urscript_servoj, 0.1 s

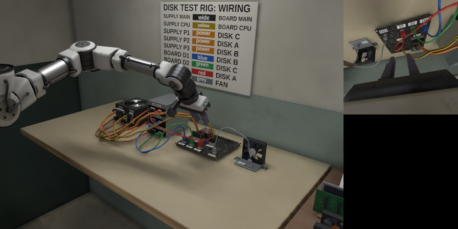R joints -21 105 97 96 -68 -75 -84, 846 -229 145, 58 3 -81, -6 100 0, 31. Torso joints 651. Base. Camera 29 -907 549, 66 67 -34, 71 -70 0
servoj([-0.3730, 1.8325, 1.6954, 1.6768, -1.1951, -1.3100, -1.4598])
rq_move(184)
set_torso([0.651])
set_base([0.000, 0.000, 0.0000])

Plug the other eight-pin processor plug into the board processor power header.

servoj([-0.3943, 1.8930, 1.6320, 1.7978, -1.2499, -1.3903, -1.5336])
